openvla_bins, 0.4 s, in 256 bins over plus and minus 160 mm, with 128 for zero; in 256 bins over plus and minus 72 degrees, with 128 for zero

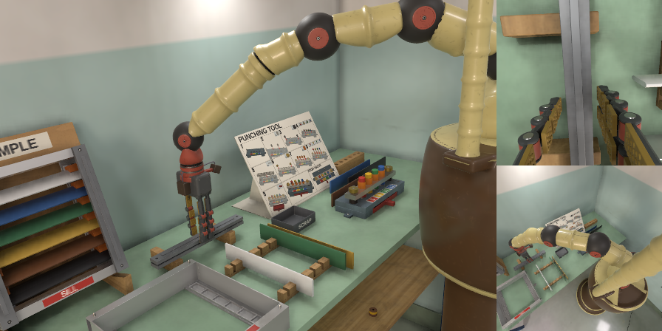R -138 186 1277, 7 94 33, 73 17 -66, 44. Base. Camera 1483, -7 -94 -33

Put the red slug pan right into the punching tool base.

128 129 129 128 128 128 8 128 128 128
